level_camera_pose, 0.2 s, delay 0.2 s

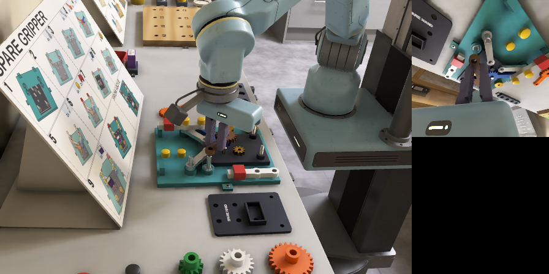R 40 418 621, 0 100 0, -84 0 54, 12. Camera 1337, 4 55 83, 100 -7 0
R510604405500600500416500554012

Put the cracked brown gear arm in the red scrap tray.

R510603406500600500416500554007
